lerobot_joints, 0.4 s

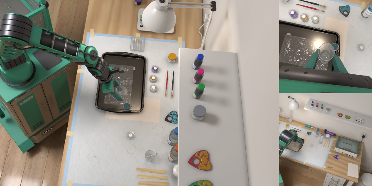R joints 8 25 53 128 16 12 163, 701 259 827, 26 29 -92, 74 -67 0, 48. Camera 1316 -305 2385, -31 36 -88, 66 75 7
{"j1.pos": 8.3, "j2.pos": 24.6, "j3.pos": 52.6, "j4.pos": 127.7, "j5.pos": 16.2, "j6.pos": 11.8, "j7.pos": 162.5, "grip.pos": 37}

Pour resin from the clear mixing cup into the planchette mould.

{"j1.pos": -1.6, "j2.pos": 29.1, "j3.pos": 49.5, "j4.pos": 117.5, "j5.pos": 26.9, "j6.pos": 33.2, "j7.pos": 160.0, "grip.pos": 36}
